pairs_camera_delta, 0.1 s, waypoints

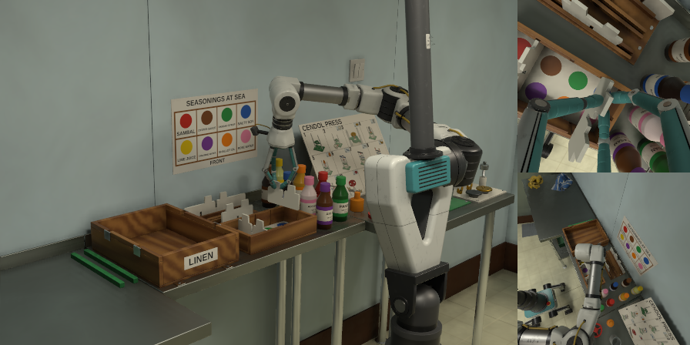R 54 38 2060, -7 86 51, 72 -31 62, 10, tips 0 -6 199, 11 7 201, -12 7 200. Base. Camera 1555, 1 -96 -27

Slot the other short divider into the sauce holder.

position x=+2 y=+10 z=+1 rotation rx=-0.1 ry=+0.4 rz=-0.1 grip=-10 thumb thumb_x=+0 thumb_y=+13 thumb_z=-5 index index_x=-3 index_y=-10 index_z=-2 middle middle_x=+2 middle_y=-9 middle_z=-2 | base forward=+0 left=+0 turn_left=+0.0
